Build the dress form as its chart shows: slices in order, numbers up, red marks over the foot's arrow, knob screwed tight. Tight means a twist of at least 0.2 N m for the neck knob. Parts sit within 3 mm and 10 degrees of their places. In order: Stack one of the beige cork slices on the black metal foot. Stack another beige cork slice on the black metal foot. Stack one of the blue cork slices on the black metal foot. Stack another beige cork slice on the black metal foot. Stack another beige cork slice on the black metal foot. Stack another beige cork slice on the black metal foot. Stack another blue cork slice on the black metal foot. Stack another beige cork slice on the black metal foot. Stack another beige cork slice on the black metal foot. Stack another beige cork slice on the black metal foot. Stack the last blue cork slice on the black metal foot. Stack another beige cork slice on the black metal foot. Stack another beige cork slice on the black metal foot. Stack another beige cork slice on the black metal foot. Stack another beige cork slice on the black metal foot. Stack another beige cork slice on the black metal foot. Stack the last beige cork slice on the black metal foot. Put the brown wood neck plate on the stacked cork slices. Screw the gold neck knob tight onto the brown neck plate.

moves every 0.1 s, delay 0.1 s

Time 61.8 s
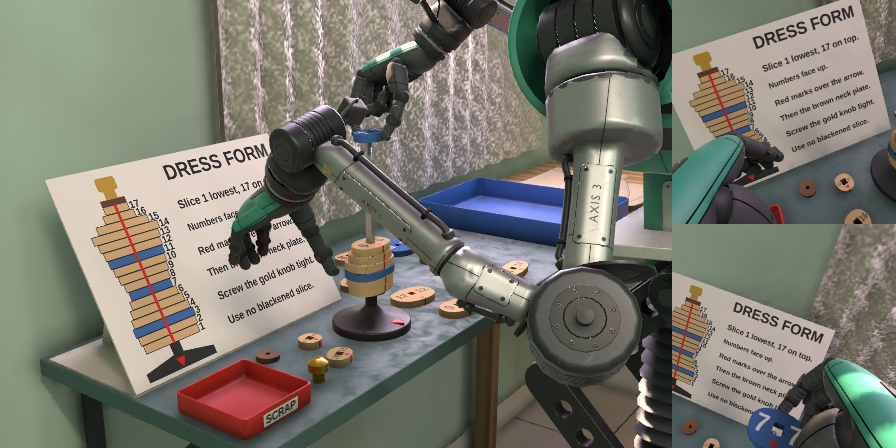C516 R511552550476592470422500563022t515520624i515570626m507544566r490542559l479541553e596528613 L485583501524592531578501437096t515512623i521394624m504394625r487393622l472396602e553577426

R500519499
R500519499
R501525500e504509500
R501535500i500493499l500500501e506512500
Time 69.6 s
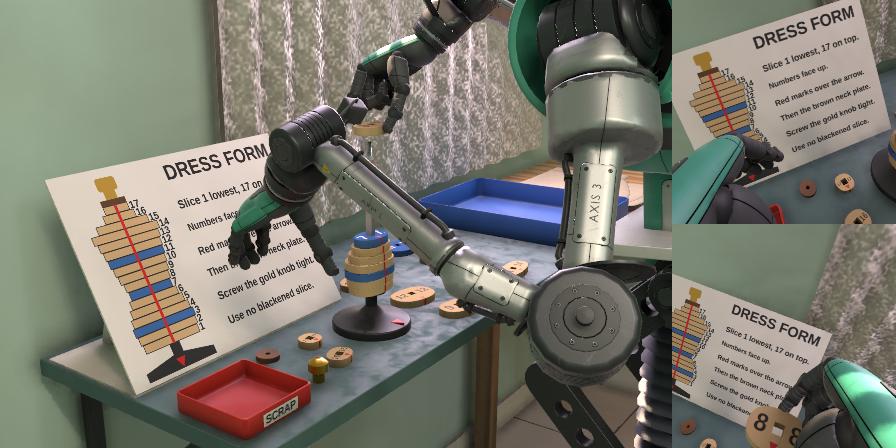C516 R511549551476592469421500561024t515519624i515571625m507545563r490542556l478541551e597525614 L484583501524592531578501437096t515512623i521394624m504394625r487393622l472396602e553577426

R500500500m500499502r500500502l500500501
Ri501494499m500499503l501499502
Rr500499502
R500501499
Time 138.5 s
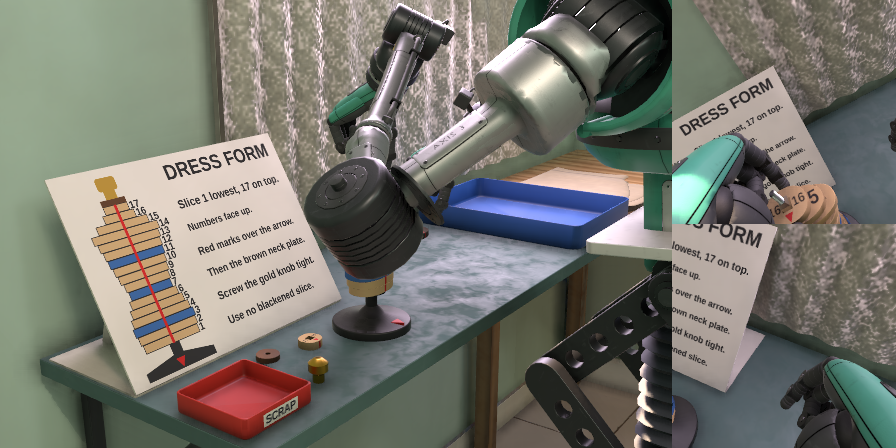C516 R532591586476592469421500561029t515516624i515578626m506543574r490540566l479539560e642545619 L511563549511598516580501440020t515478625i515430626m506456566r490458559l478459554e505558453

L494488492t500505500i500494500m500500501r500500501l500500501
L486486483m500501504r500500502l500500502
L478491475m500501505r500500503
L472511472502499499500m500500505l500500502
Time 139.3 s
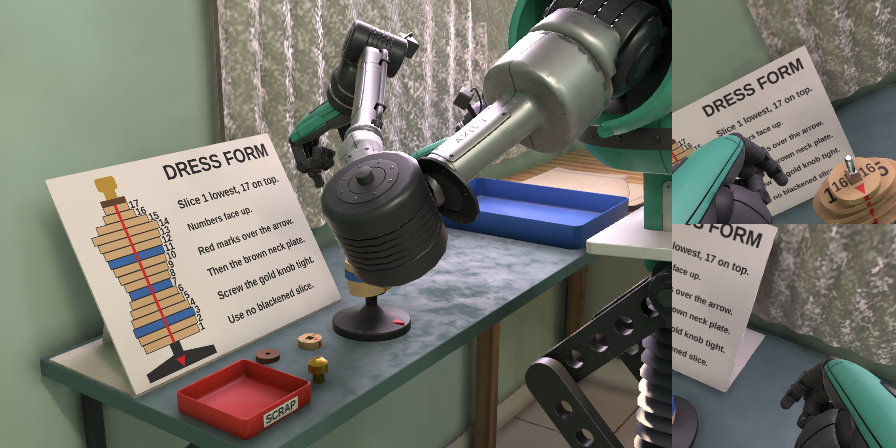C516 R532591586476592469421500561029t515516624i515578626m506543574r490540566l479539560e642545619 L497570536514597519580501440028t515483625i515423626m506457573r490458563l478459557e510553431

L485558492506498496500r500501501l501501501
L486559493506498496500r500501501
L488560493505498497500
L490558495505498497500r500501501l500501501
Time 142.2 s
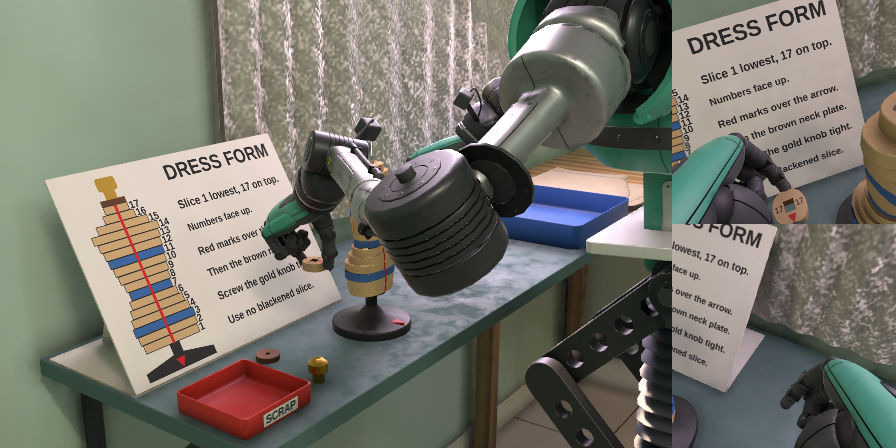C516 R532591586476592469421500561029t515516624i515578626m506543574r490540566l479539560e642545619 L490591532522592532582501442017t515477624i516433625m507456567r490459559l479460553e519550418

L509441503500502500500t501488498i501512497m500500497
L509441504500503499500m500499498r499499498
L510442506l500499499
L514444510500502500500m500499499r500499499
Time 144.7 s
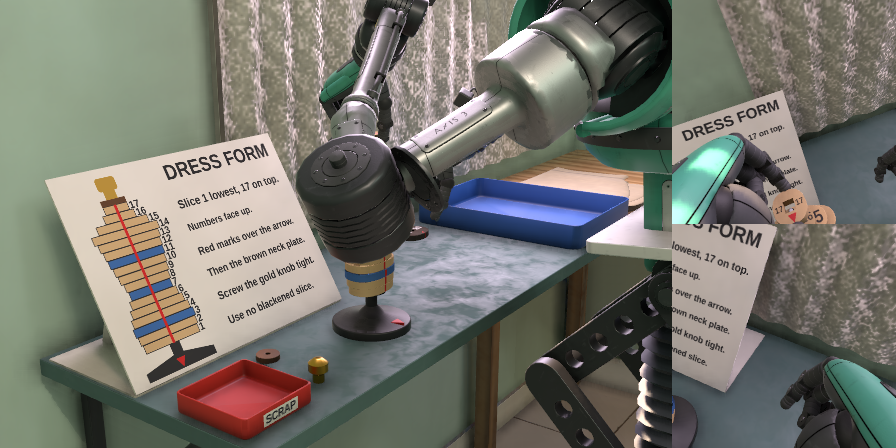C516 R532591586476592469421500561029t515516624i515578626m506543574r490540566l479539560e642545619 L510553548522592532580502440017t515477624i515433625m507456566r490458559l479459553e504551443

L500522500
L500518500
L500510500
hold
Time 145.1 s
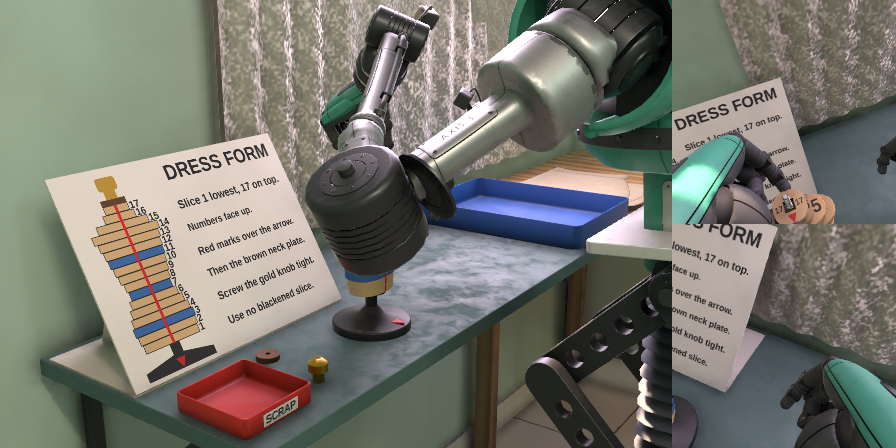C516 R532591586476592469421500561029t515516624i515578626m506543574r490540566l479539560e642545619 L510560548523592532580501440017t515477624i515433625m507456566r490458559l479459553e506553441

L500501500m500500501l500500501
Lt501493499i501508499
Lt501492498i501509498m500499499r500499499l500500499
Lt501490498i501510497m500499498r500499498
L500501500t500495499i500505499m500500499r500500499l500500499
L500502500t499500500i500499500m500501501r500501501l500500501
Lt500501500i500498500
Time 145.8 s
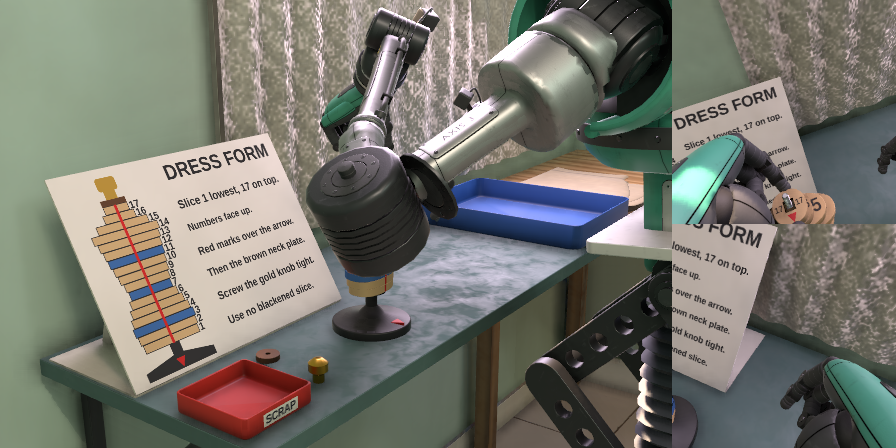C516 R532591586476592469421500561029t515516624i515578626m506543574r490540566l479539560e642545619 L510560548522592532580501440017t516477624i515433625m507455565r490458558l478459552e506553440

L500500500t500502500
L499496498t500502500i500498500
L496490495t500503500i500497500
L490485488t500504500i500494500m500500503r500500502l501501502
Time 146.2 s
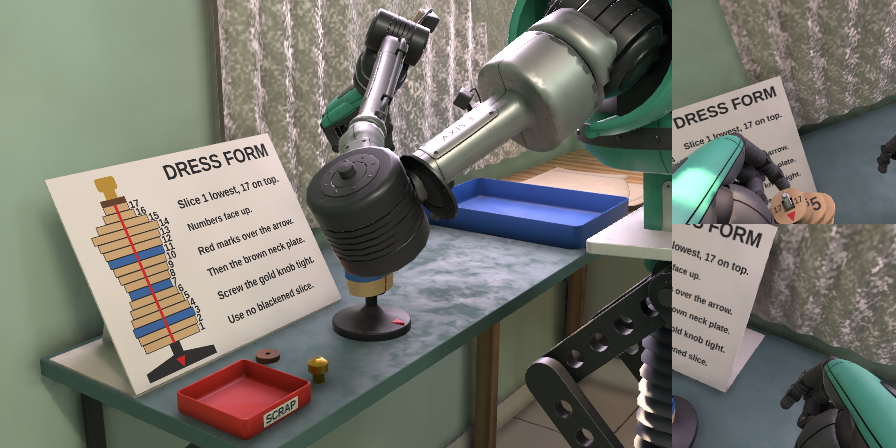C516 R532591586476592469421500561029t515516624i515578626m506543574r490540566l479539560e642545619 L510560548523592532580501440020t516479624i515431625m507456566r490459559l478459554e506553440

L483481480t500502500m500500506r500502503l501502503
L473485472m500500506r500502503
L463494468499501499500m500500504r500501503l500501503
L465501473m500500502e511470463
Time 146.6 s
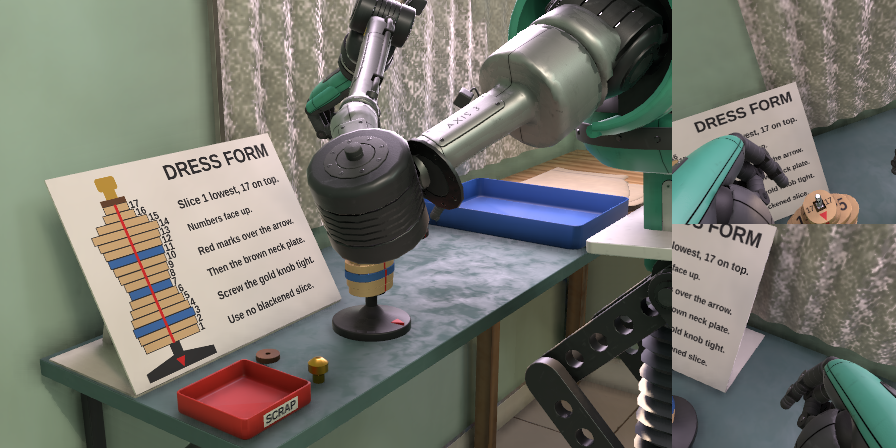C516 R532591586476592469421500561029t515516624i515578626m506543574r490540566l479539560e642545619 L504554541522592532580501440026t515482624i515425625m507457571r490460562l479461556e506547432

L480501486m500500502r500500502
L495500496r500500502l501500502
hold
hold
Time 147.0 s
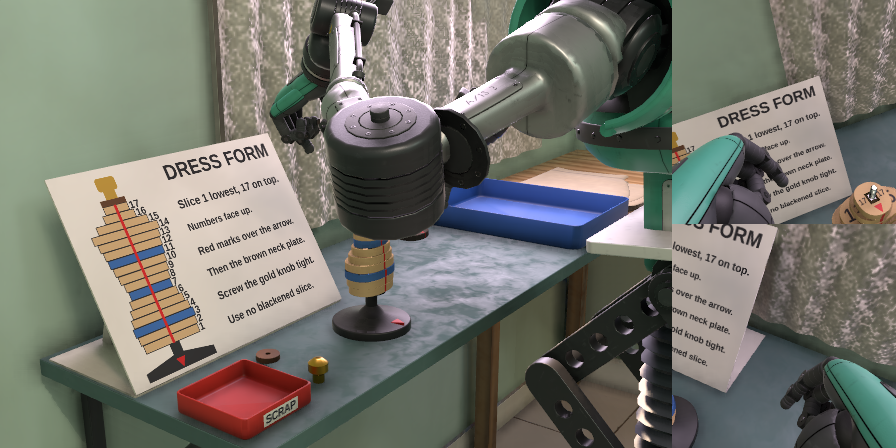C516 R532591586476592469421500561029t515516624i515578626m506543574r490540566l479539560e642545619 L495554534524592531580500440026t515482624i515425625m507457574r490461565l479461559e509539422

Lr500499501
Lt500503501i500495501
Lt499512502i499485502
Lt500522500i500479500
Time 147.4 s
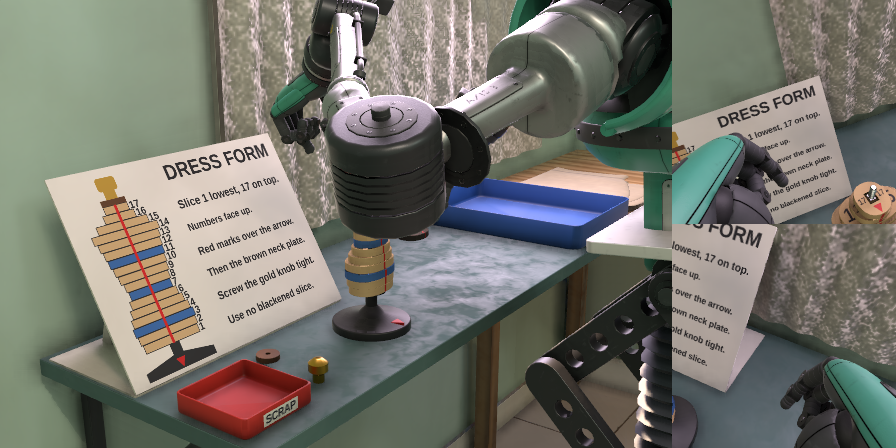C516 R532591586476592469421500561029t515516624i515578626m506543574r490540566l479539560e642545619 L495554534524592531580500440027t515482624i515424626m507457574r490460566l479461560e509539422

Lt500524498i500477497
Lt500519497i501484496
hold
Li500497499
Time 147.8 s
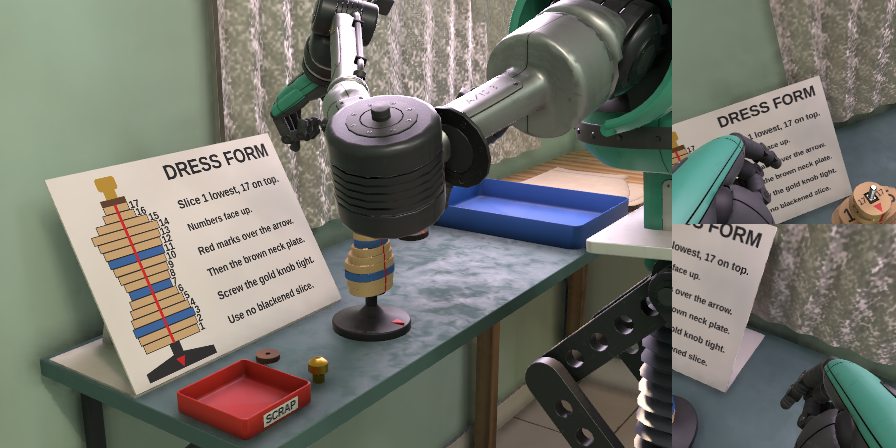C516 R532591586476592469421500561029t515516624i515578626m506543574r490540566l479539560e642545619 L495554534524592531580500440066t515508624i515398624m507457574r490460566l479461560e509539422

Li500499500
hold
L499501500t500492501i500510502
L496506498t500487502i500515502
L492514495499500500500t500485500i500516496
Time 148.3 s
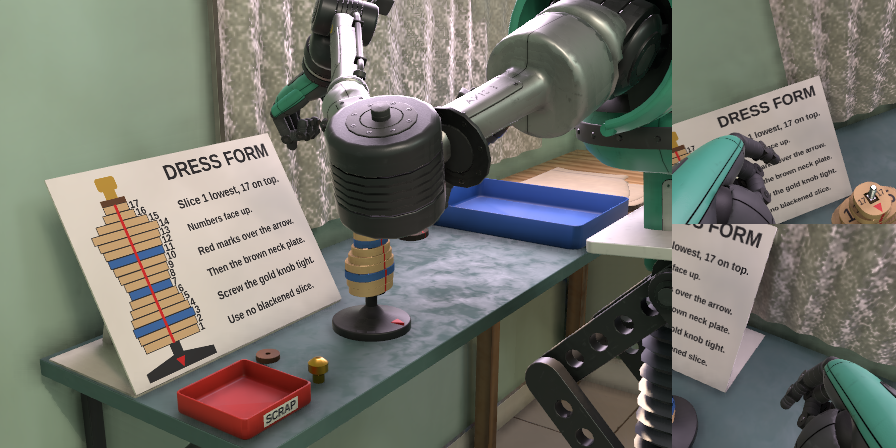C516 R532591586476592469421500561029t515516624i515578626m506543574r490540566l479539560e642545619 L494554534524592531580500440069t515511623i515397624m507457574r490460566l479461560e509539422

L488523493497500502500t500488495i500513491
L485530491496500503500t500489488i500512483
L484534491496500503500t501489484i501511487
L484536491496500503500t501490487i501503492
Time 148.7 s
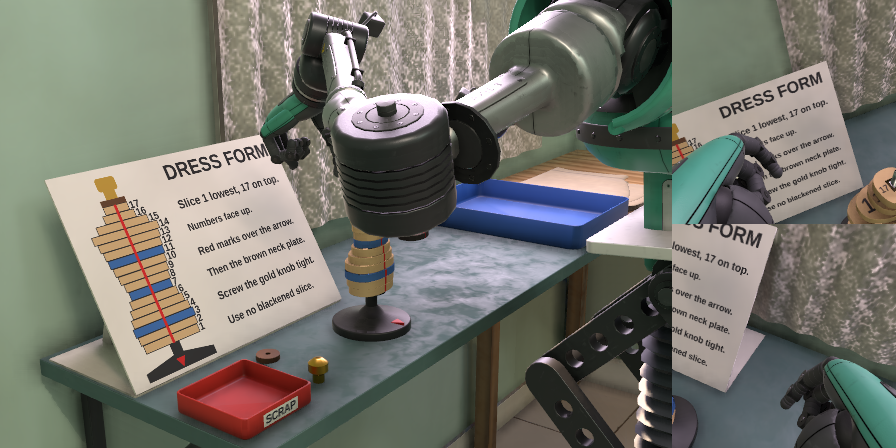C516 R532591586476592469421500561029t515516624i515578626m506543574r490540566l479539560e642545619 L489564531521594528580500440037t515490617i515421612m507457574r490460566l479461560e512537419

L485537492495500504500t501494493i501503498
L486538492495500505500
L488538493495500505500i500504500
L488539493495500505500t500497499i501505499m500500498r500500498l500499498
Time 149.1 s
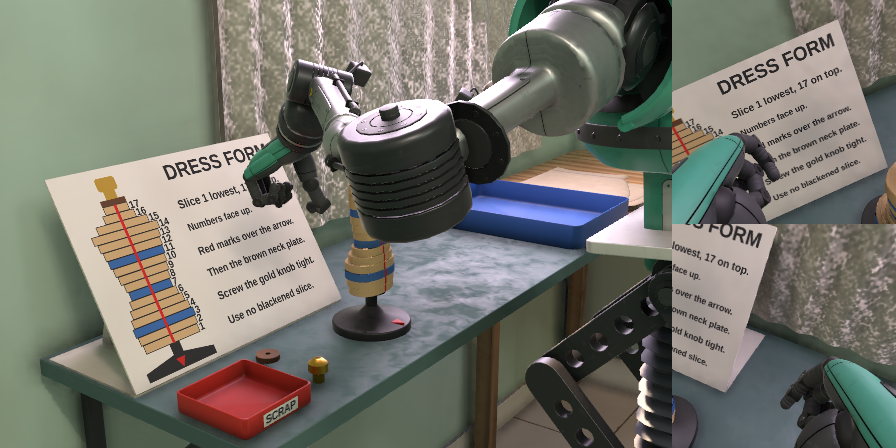C516 R532591586476592469421500561029t515516624i515578626m506543574r490540566l479539560e642545619 L483578528517596522580500440027t516483607i516424608m507457574r490460566l479461560e513539418

L488539493495500505500t500499500i500499500m499500500r500501500l500499500
L489539493494500504500i500498500r500500501
L490539494495500504500m500500501r500500501l500500501
L491539495495500504500
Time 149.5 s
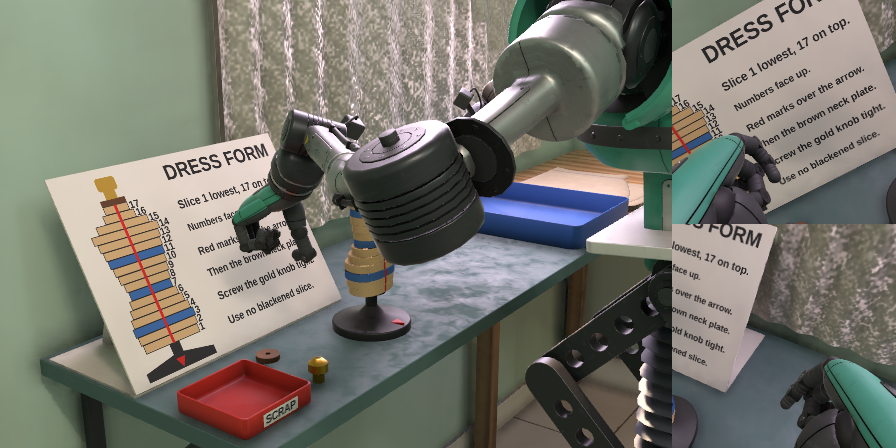C516 R532591586476592469421500561029t515516624i515578626m506543574r490540566l479539560e642545619 L478595524511598514579500439025t516481607i517425607m506457574r490460566l479460560e515546420

L491540495495500504500
L492539496496500504500
L493539496496500504500
L494536496497500503500
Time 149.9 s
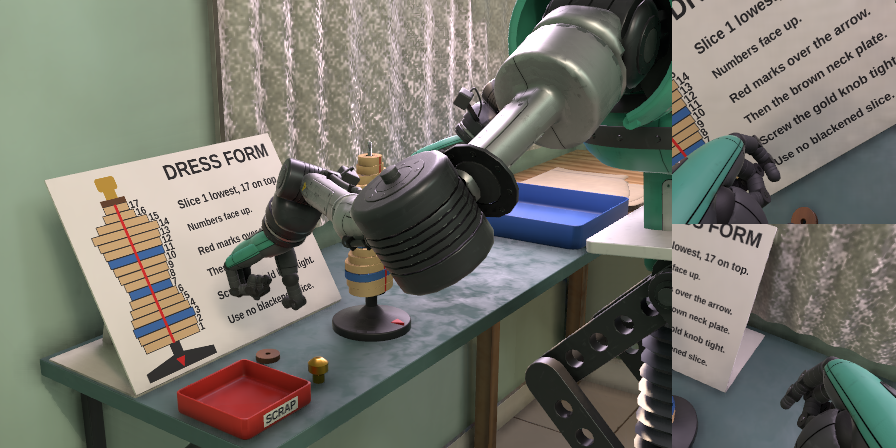C516 R532591586476592469421500561029t515516624i515578626m506543574r490540566l479539560e642545619 L475609523507599509579500439026t516481607i517425607m506457574r490460566l479461560e517552422

L495529497
L497521498
L499512499500500501500
hold
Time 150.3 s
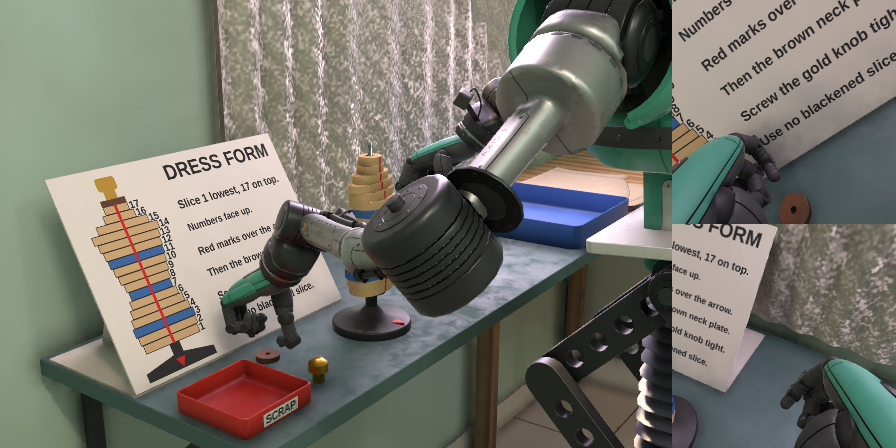C516 R532591586476592469421500561029t515516624i515578626m506543574r490540566l479539560e642545619 L472622522504600506579500439026t516481607i517425607m506457574r490460566l479461560e519557424

L501500500
hold
hold
hold
L501506500
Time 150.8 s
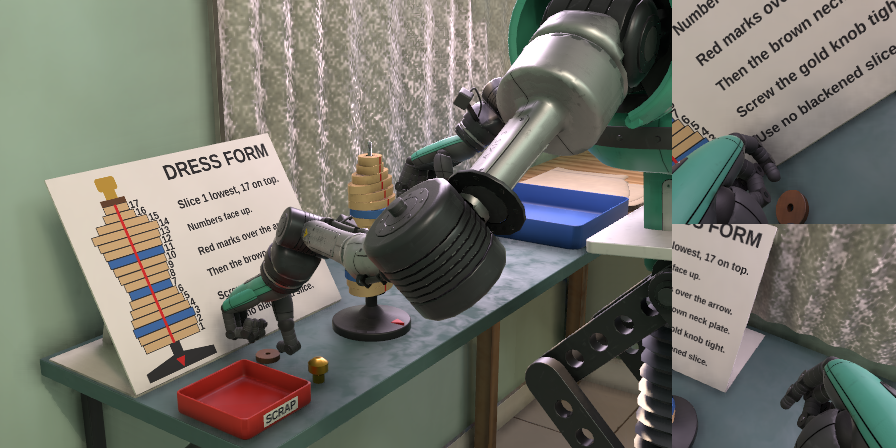C516 R532591586476592469421500561029t515516624i515578626m506543574r490540566l479539560e642545619 L472623521504600506579501439026t516481607i517425607m506457574r490460566l479461560e519558424

L501512499
L501514499
L500510500
L500505500
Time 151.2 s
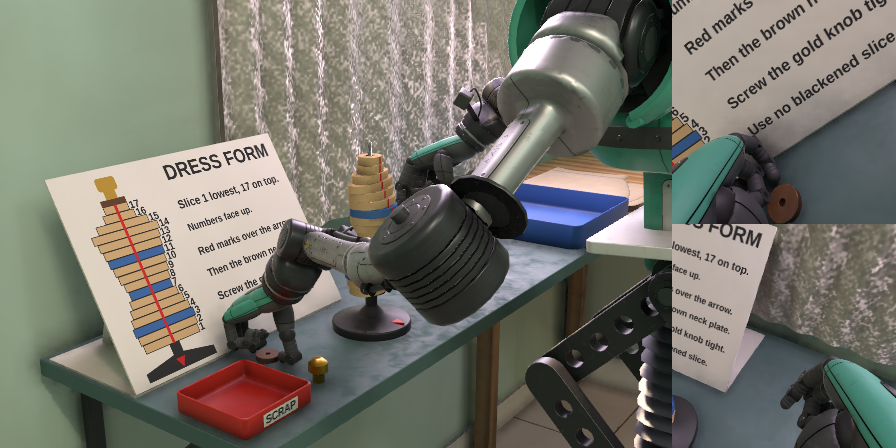C516 R532591586476592469421500561029t515516624i515578626m506543574r490540566l479539560e642545619 L473627521504600506579501439026t516481607i517425607m506457574r490460566l479461560e520559425

hold
hold
Lt500497500i500503500
L500501499t500495500i500505500
L500500499
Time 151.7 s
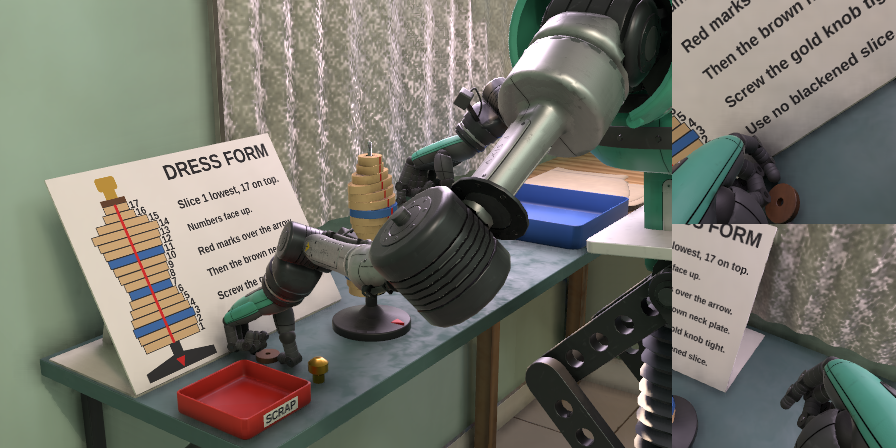C516 R532591586476592469421500561029t515516624i515578626m506543574r490540566l479539560e642545619 L473627521504600506579501439024t516480606i517426607m506457574r490460566l479461560e520560425

L500500500i501505500
Li501505500
hold
Lt501501500i499500500
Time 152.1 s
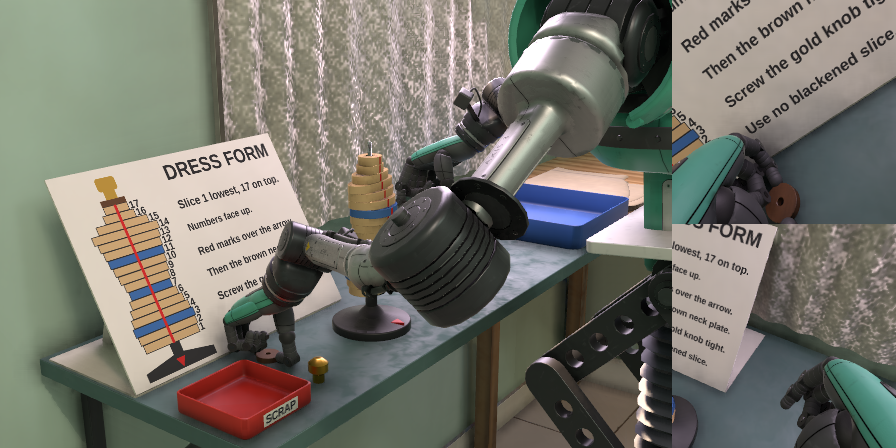C516 R532591586476592469421500561029t515516624i515578626m506543574r490540566l479539560e642545619 L473627521504600506579501439018t516477606i517432608m506457574r490460566l479461560e520560425

Lt501498499i500502499m500500498r500500498l500500498
Lt500496499i500503499m500500497r500500497
Lm500500497r500500497l501500497
L500496500t500496499i501505498m500500497r500500497
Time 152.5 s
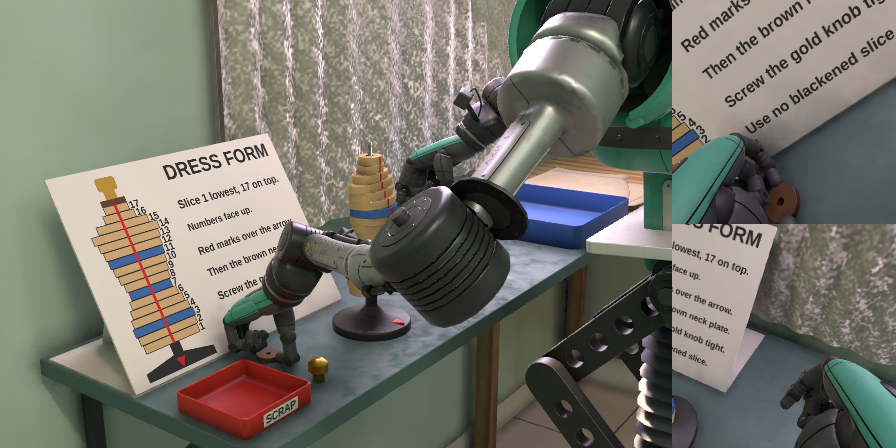C516 R532591586476592469421500561029t515516624i515578626m506543574r490540566l479539560e642545619 L473627521504600506579501439016t517476606i517432607m506457572r490460564l479460558e520560425

L500492500t500496499m500500497r500500497l501499498
L500488500i501506498m500500497r500500497l500500498
L501484501m500500497r500500497l500500498
L504471503
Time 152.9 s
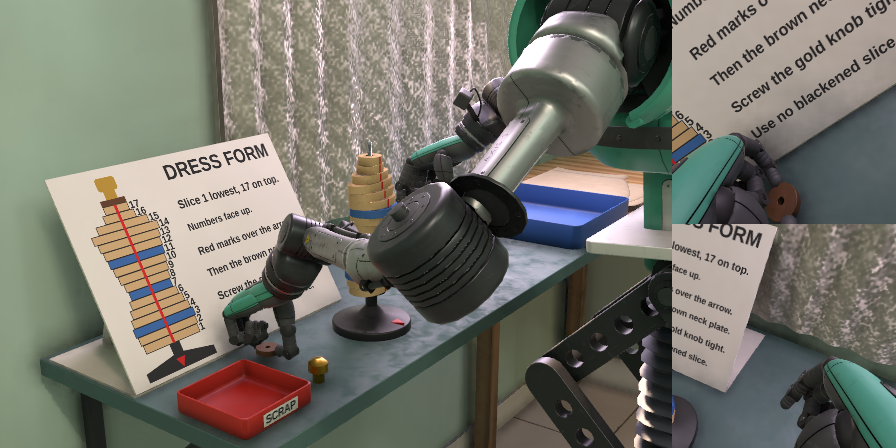C516 R532591586476592469421500561029t515516624i515578626m506543574r490540566l479539560e642545619 L473624521503600506579501439016t517475606i517432608m506457568r490460561l479460555e520559425

L508458505m500500497r500499497l500499498e490483494
L513449507
L517446509m500500497l500499498
L519444511
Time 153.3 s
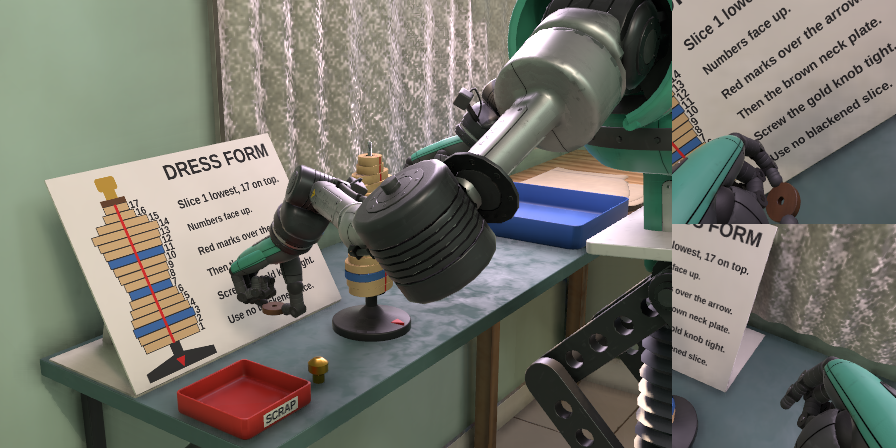C516 R532591586476592469421500561029t515516624i515578626m506543574r490540566l479539560e642545619 L477608523503600506579501439016t517475606i517432608m506456565r490459558l479459553e517553423

L519444511m500499498r499499499l500499498
L520446511
L520445511
L520445512t499497499m500499500r500498499
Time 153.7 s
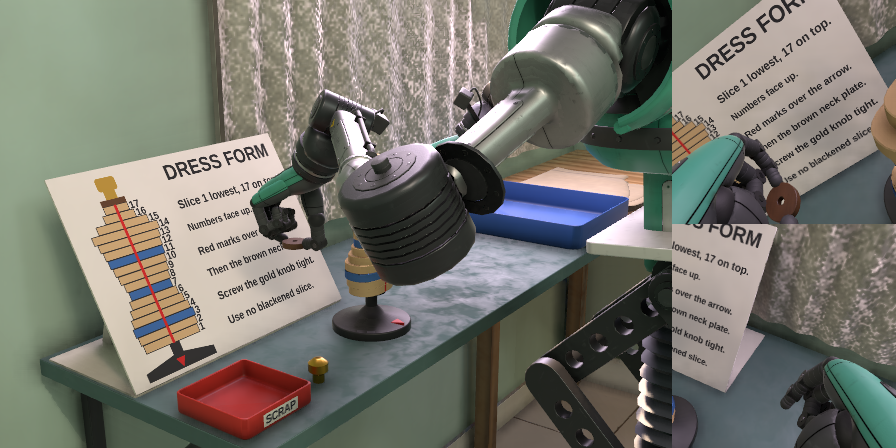C516 R532591586476592469421500561029t515516624i515578626m506543574r490540566l479539560e642545619 L485583528503600506579501439016t517475606i517432608m506456563r490458557l478458551e512549425

L520444512
L521446513
L523448515
L527456520500500499500
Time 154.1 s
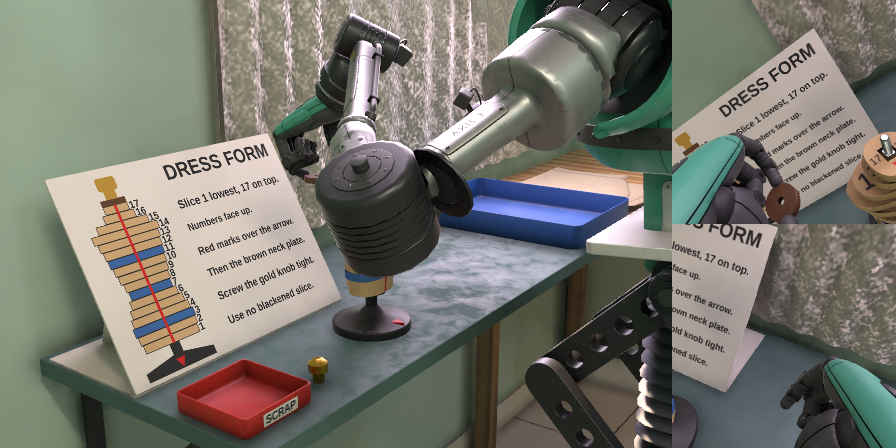C516 R532591586476592469421500561029t515516624i515578626m506543574r490540566l479539560e642545619 L493564532503600506579501439017t517475607i517432608m506455563r490457556l478458551e508551433

L531467523e481496547
L529484523e485491536
L522497518e491494525
L513502511
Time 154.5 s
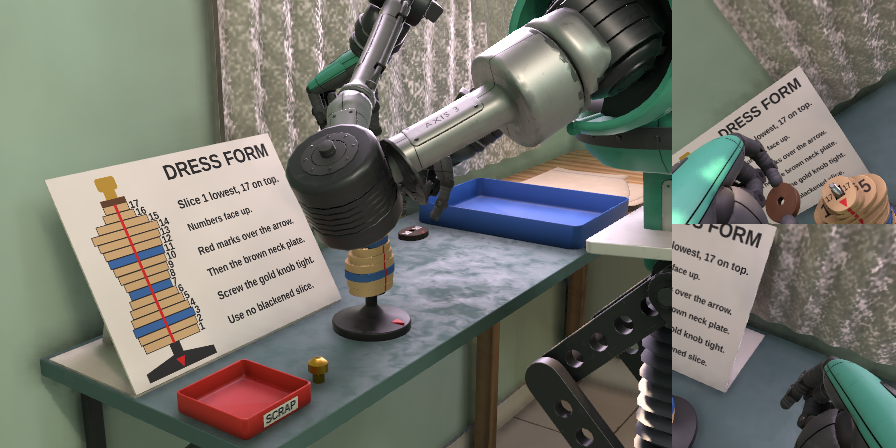C516 R532591586476592469421500561029t515516624i515578626m506543574r490540566l479539560e642545619 L505554541503600506579501439017t517475607i517432608m506455563r490457556l478458551e500549453

hold
hold
hold
hold
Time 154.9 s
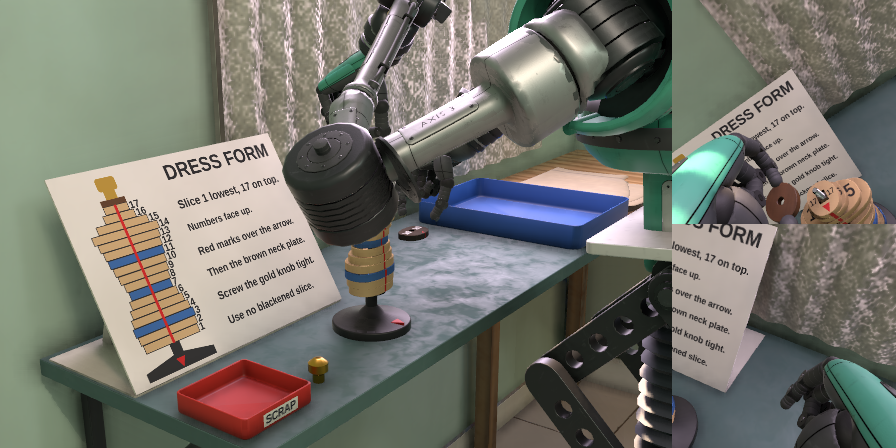C516 R532591586476592469421500561029t515516624i515578626m506543574r490540566l479539560e642545619 L506554542504600506579501439017t517475607i517432608m506455563r490457556l478458551e500550454

L505500507e497496505
L510500513e494492512
L512501515e495494517
L510502513
L506504508
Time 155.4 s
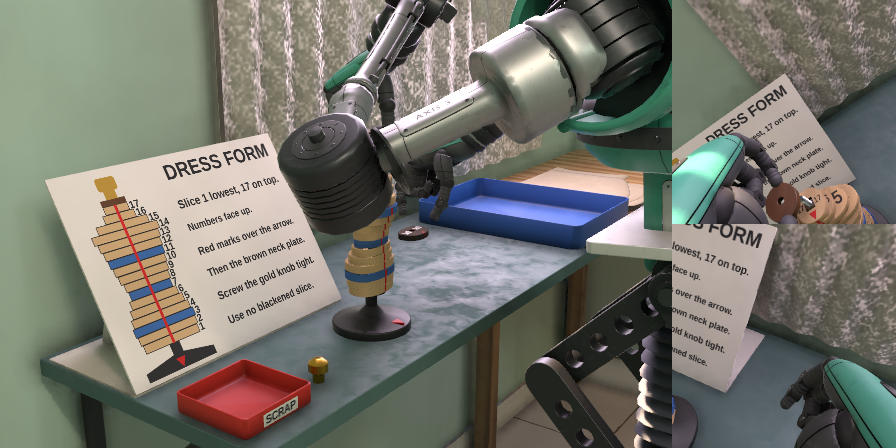C516 R532591586476592469421500561029t515516624i515578626m506543574r490540566l479539560e642545619 L509554546503600506579501439017t517475607i517432608m506455563r490457556l478458551e498548458

L502504503
L500505499501500500500
L500504499
L500504500
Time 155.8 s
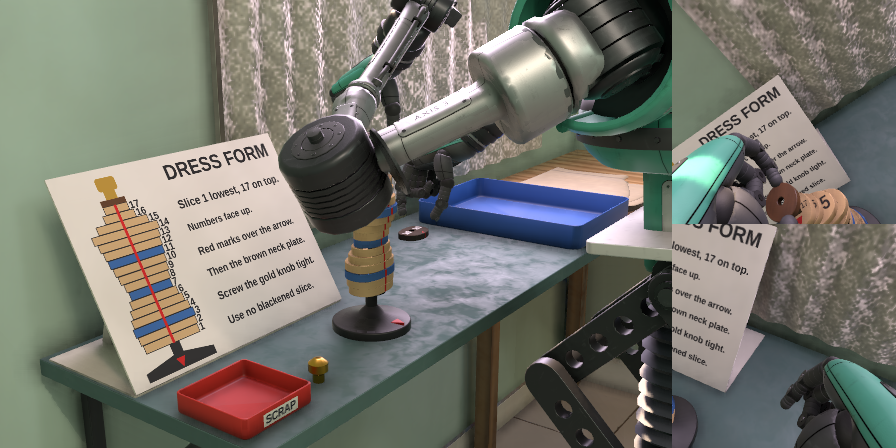C516 R532591586476592469421500561029t515516624i515578626m506543574r490540566l479539560e642545619 L510556548504600506579501439017t517475607i517432608m506455563r490457556l478458551e499549460

L500504500
L500503500
hold
hold
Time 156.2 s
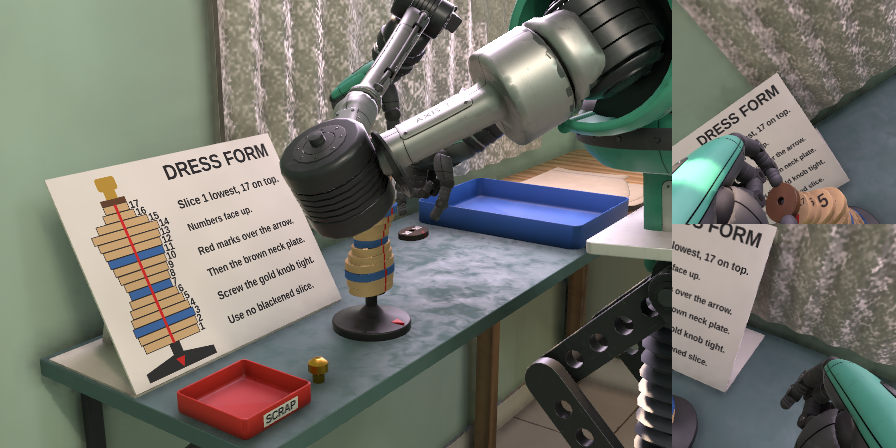C516 R532591586476592469421500561029t515516624i515578626m506543574r490540566l479539560e642545619 L510558548503600506579501439017t517475607i517432608m506455563r490457556l478458551e499549459

hold
L500505500
L500511500
L500512500
L500508500
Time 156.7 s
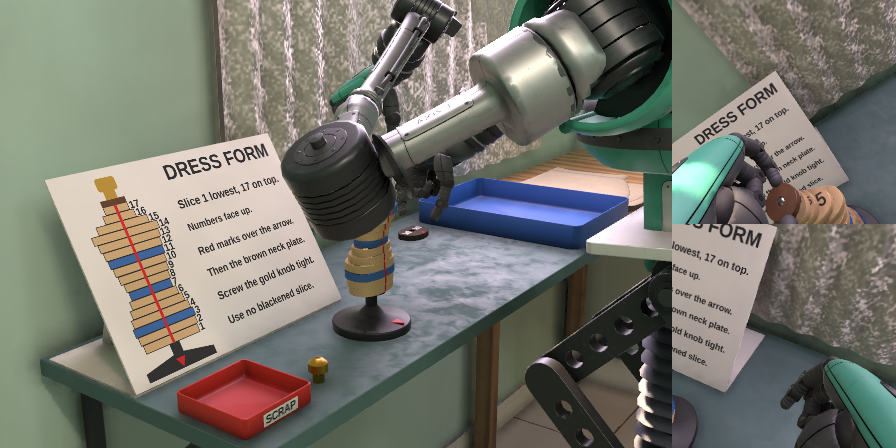C516 R532591586476592469421500561029t515516624i515578626m506543574r490540566l479539560e642545619 L510560548504600506579501439017t517475607i517432608m506455563r490457556l478458551e499550458

L500504500
hold
hold
Lt499498499i500503499
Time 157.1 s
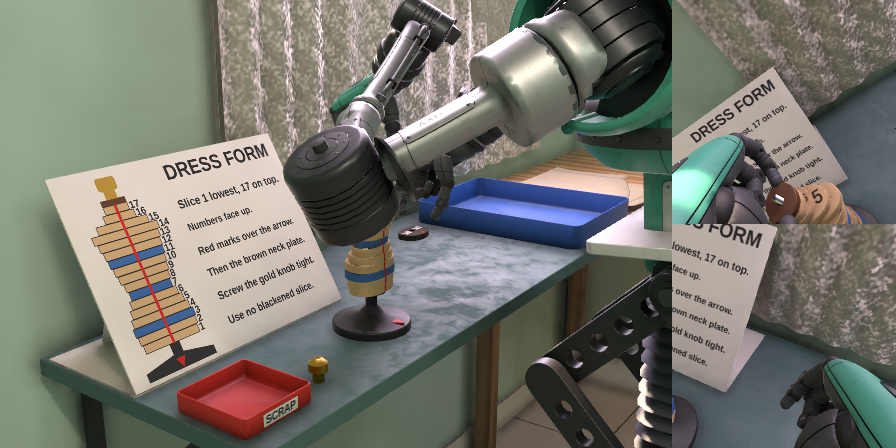C516 R532591586476592469421500561029t515516624i515578626m506543574r490540566l479539560e642545619 L510562548503600507579501439017t517475606i517432608m506455563r490457556l478458551e500551457

L500502500t500500501i500501500
L500501500t500501500i500499500
L500500499t500502500i500498500
L498495497t500503501i500498500
L495490492t500504501i500497500
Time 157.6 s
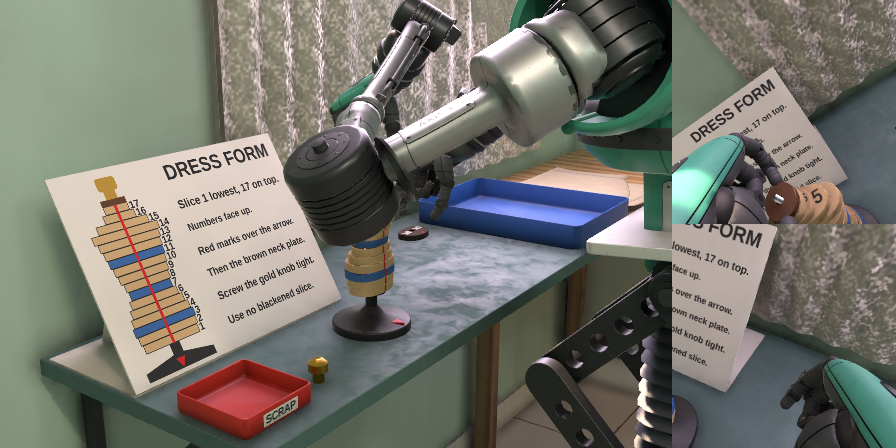C516 R532591586476592469421500561029t515516624i515578626m506543574r490540566l479539560e642545619 L510562548504600506579501439019t517476606i517430608m506455563r490457556l478458551e500551457

L488486483t499504500i499495500m500501504r500502504l500501503
L483487473m500502507r500501503
L479498463499500499500m500502507r500502507l501502506
L480509459498500497500m500500506r500500504l500501503
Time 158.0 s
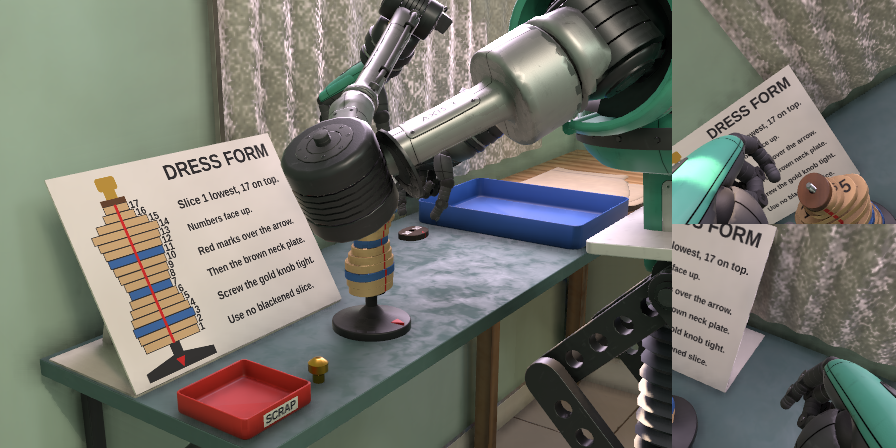C516 R532591586476592469421500561029t515516624i515578626m506543574r490540566l479539560e642545619 L505557540504600507579501439025t516481606i516425608m506456568r490458559l478459553e500548450

L487510471m500500504r500500504l500500503
L495504488m500500503r500500502l500500502
Lr500500502
Lm500500501
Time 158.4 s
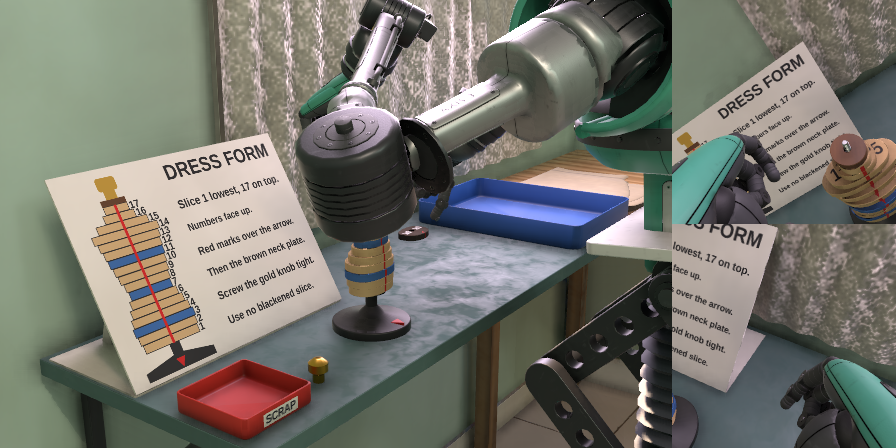C516 R532591586476592469421500561029t515516624i515578626m506543574r490540566l479539560e642545619 L501560531506600505579498439025t516481606i516425608m506457573r490459564l478460558e503543434

Lr500501501l501500501
Rt500499501i500502500m500500501 Lr500501501
Rt500493502i501509501m500501511r500499505l500500501
Rt500484501i503515501m499510532r499501524l501497513 L500500500r500500501l500501501
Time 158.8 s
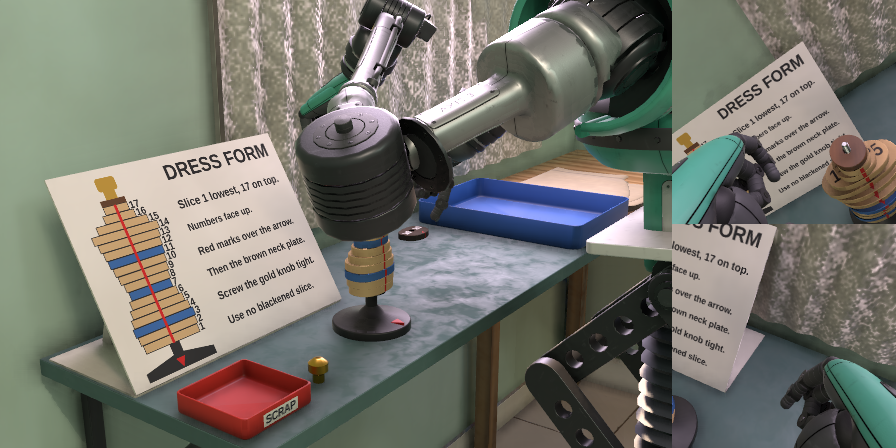C516 R532591586476592469421500561031t515515624i515579626m506543575r490540566l479539560e642545619 L501560531506600505579498439025t516481606i516425608m506457574r490460565l479460559e503543434

Rt500477499i505522499m498538546r497526550l499509537
Rt500479497i505519497m498559537r498558549l495541546
Ri503512498m499551518r499559529l491561529
Rm500526503r500542505l494554505
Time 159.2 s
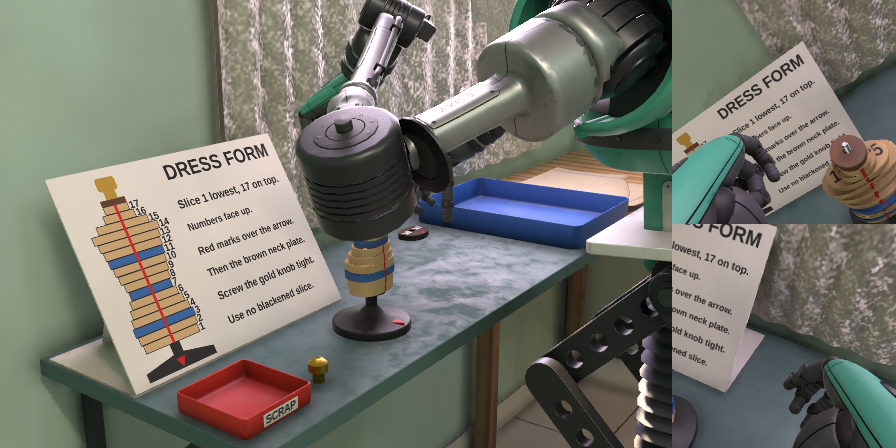C516 R532591586476592469421500561090t515491624i520603625m504589625r487578622l476561607e642545619 L501560531506600505579498439025t516481606i516425608m506457574r490460566l479461560e503543434

Rm500509499r500518498l499524496
Rl501509496
Rl500505497
Rm500501500
hold
